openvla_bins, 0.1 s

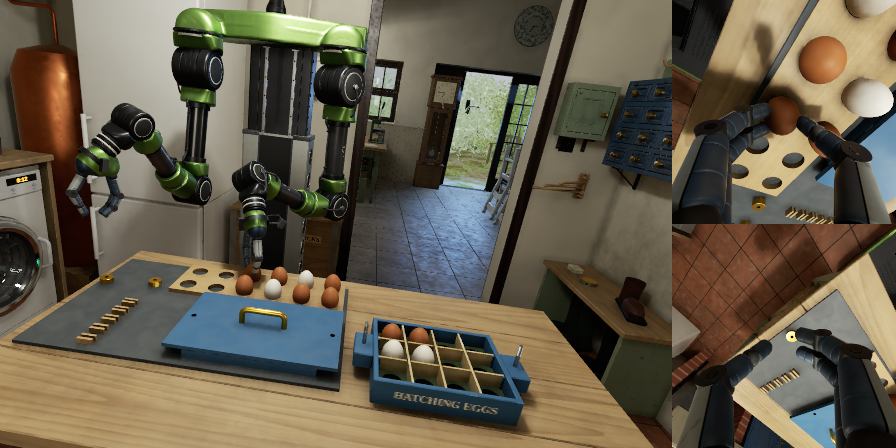R -588 -35 904, -21 96 21, 62 -4 79, 25, tips 0 -22 145, 12 20 146, -12 20 146. L -220 112 986, -9 96 26, 41 27 -87, 28, tips 0 22 146, 12 -23 147, -12 -23 147. Base. Camera 501, 12 -94 -32

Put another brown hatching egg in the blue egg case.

128 128 128 128 128 128 51 128 128 128 128 128 128 128 128 128 129 120 125 128 128 128 25 128 128 128 128 128 128 128 128 128 128 128 128
